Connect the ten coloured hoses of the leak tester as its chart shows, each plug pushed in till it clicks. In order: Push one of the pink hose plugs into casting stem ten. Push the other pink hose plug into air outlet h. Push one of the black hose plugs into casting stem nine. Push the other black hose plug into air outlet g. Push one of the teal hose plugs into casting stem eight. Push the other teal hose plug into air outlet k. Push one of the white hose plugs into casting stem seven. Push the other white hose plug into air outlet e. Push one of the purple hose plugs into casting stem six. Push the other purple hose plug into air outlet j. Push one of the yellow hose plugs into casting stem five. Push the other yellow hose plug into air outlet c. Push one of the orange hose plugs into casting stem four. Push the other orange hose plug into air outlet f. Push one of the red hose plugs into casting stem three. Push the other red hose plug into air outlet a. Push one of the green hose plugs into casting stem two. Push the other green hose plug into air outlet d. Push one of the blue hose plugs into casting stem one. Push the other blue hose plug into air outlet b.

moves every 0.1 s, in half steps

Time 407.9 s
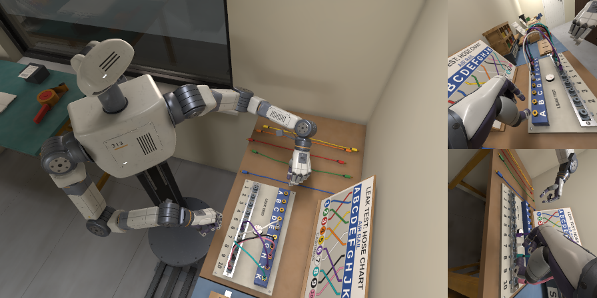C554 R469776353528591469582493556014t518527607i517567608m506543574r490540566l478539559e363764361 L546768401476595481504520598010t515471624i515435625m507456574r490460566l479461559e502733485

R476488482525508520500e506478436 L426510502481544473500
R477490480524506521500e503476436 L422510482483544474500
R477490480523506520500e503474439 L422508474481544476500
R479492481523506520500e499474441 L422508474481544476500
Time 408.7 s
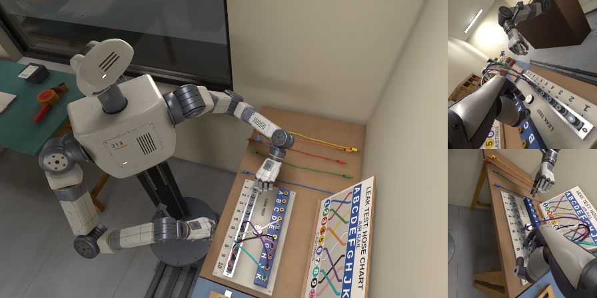C554 R460773348504600496588499548014t518527607i517567608m506543574r490540566l478539559e363755339 L518771392495594467564528572010t515471624i515435625m507456574r490460566l479461559e490740487

R488494489515504510500 L448504483488528484500
R489494491513502509500 L457504486491524486500
R492496493509502508500 L471504490494516489500
R497498497 L486502495
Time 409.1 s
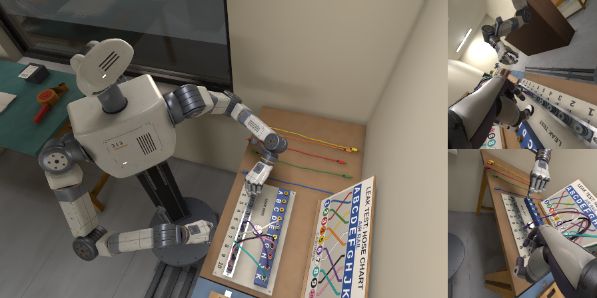C554 R458772346498600503589500546014t518527607i517567608m506543574r490540566l478539559e363753336 L511771390499592462576526560010t515471624i515435625m507456574r490460566l479461559e488741487

L496500499498502499500
L500500500
hold
hold
B500500503
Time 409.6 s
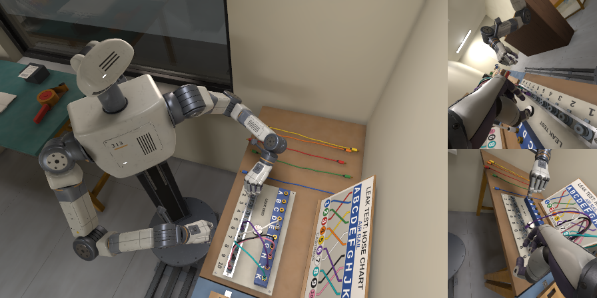C554 R458772347498600503589501546014t518527607i517567608m506543574r490540566l478539559e363753336 L511771390499592461576526560010t515471624i515435625m507456574r490460566l479461559e488741487

B500500509
B500500517
B500500524
B500500531
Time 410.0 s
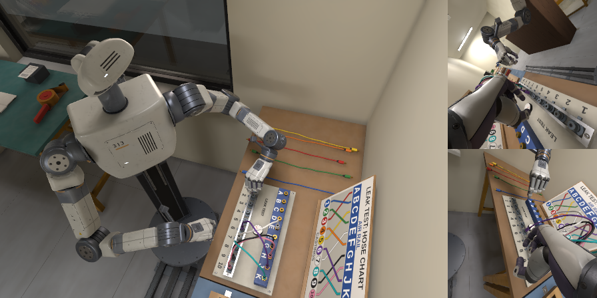C554 R461772349498600503587500550014t518527607i517567608m506543574r490540566l478539559e367753335 L512771394500592461573526563010t515471624i515435625m507456574r490460566l479461559e485741490

B500500537
B500500544
B500500550
B500500556
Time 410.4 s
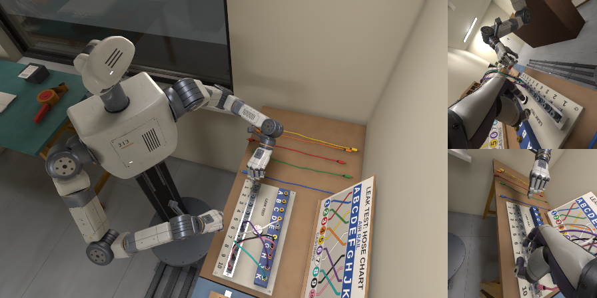C554 R470772357497600503580501560014t518527607i517567608m506543574r490540566l478539559e378753332 L515771408505592462565526571010t515471624i515435625m507456574r490460566l479461559e477741500

B500500561
B500500566
B500500571
B500500575
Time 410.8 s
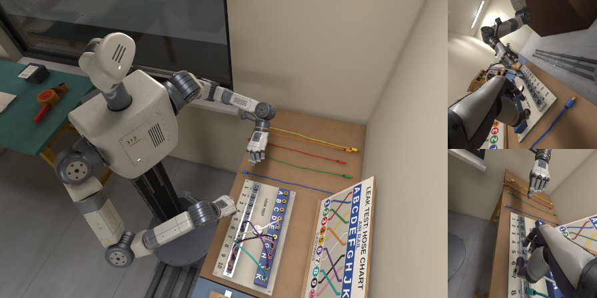C554 R480772369497600502570501572014t518527607i517567608m506543574r490540566l478539559e396753330 L516771427511592463553526581010t515471624i515435625m507456574r490460566l479461559e461741513

B500500579
B500500582
B500500584
B500500585
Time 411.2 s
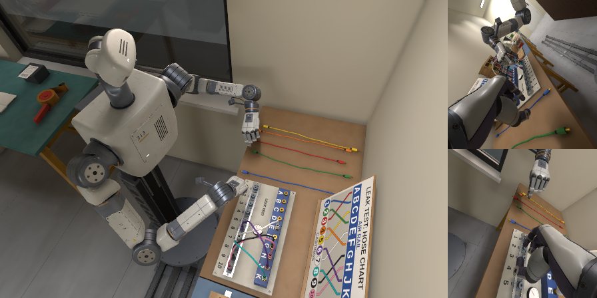C554 R491772392496600501549501587014t518527607i517567608m506543574r490540566l478539559e418753332 L511771457520592467530526592010t515471624i515435625m507456574r490460566l479461559e438741526

B500500587
R498500499 B500500588
B500500589
B500500589
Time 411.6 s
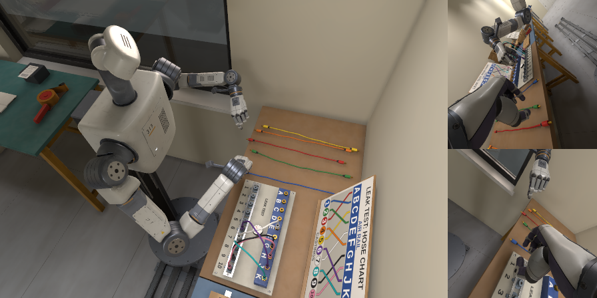C554 R496772416496600500525501597014t518527607i517567608m506543574r490540566l478539559e440753339 L499771484528592473506526596010t515471624i515435625m507456574r490460566l479461559e412741532

B500500589
B500500588
B500500585
B500500584
